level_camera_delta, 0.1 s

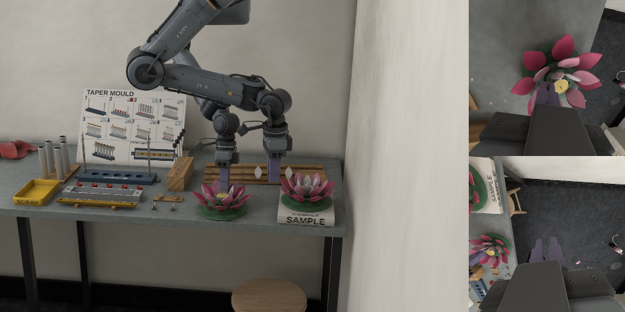R 114 656 1572, 0 100 0, 12 0 -99, 15. L -25 826 1894, -2 98 -20, -20 -20 -96, 4. Base. Camera 898, 0 36 93, 100 -1 0

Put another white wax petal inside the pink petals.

R500500500 L500500500500500500510 B500500500
